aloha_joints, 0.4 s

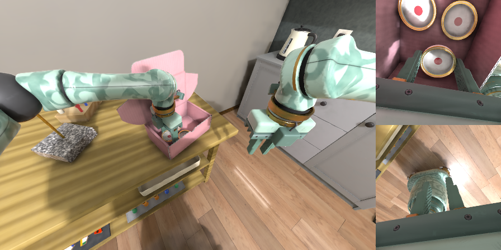R joints 119 51 -87 131 142 -115 118, 412 -188 139, 0 1 -100, 1 -100 -1, 26. L joints 112 23 -99 97 124 -99 57, 534 71 51, 1 -1 -100, -72 -69 0, 57. Torso joints 176. Base. Head 0 46. Camera 225 0 427, 69 0 -72, 0 -100 0
[1.953, 0.404, -1.725, 1.693, 2.159, -1.724, 0.999, 0.52, 2.072, 0.899, -1.516, 2.287, 2.482, -2.013, 2.064, 0.24, 0.176, 0.000, 0.000, 0.000, 0.000, 0.803]

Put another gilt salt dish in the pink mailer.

[1.879, 0.399, -1.742, 1.680, 2.066, -1.674, 0.981, 0.47, 2.072, 0.899, -1.516, 2.288, 2.482, -2.012, 2.064, 0.24, 0.176, 0.000, 0.000, 0.000, -0.002, 0.804]
